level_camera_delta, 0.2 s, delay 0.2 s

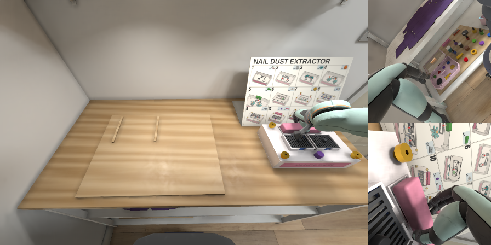R 471 427 356, 50 87 1, -2 0 100, 41, tips 13 13 104, 18 66 106, 3 66 105. L -332 843 -103, 0 100 0, 0 0 -100, 81, tips 13 10 103, 18 -89 104, 3 -89 105. Base. Head 0 38. Camera 1312, 0 75 66, 100 0 0

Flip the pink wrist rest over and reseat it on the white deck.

R500503500500500500496t500503500i500496500m500497500 L500500500500500500500 B500500500
